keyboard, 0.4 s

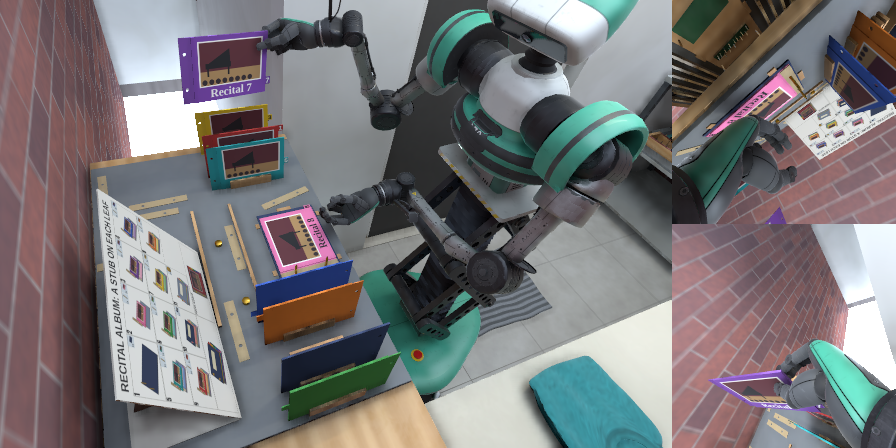R -130 465 969, -78 28 -56, -56 9 82, 0, tips 16 39 124, 25 52 125, 7 53 125, -10 43 56, -22 42 51. L 65 727 711, -80 -51 -33, 46 -86 20, 26, tips 15 -27 124, 24 -67 126, 6 -68 125, -10 -40 66, -21 -39 59. Base. Camera 868, 8 74 67, 99 -11 0

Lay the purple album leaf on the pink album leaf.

R> d6 r48 s77 k10 q23 l7
